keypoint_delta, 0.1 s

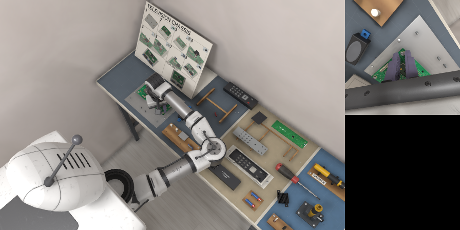R -174 1243 723, 0 100 0, -97 0 -24, 12. Base. Camera 1282, -9 87 49, 99 10 0

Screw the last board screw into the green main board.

R500508500497500507503500493
